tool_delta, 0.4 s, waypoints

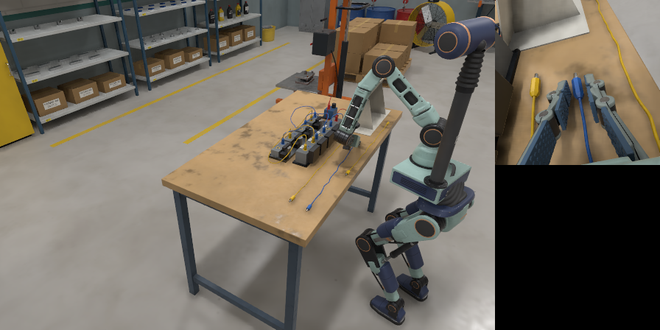R 558 923 1686, 46 50 73, 85 0 -53, 24. Base. Camera 944, -1 53 85, 100 2 0

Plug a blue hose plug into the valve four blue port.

R500500500500500500476 B500500500
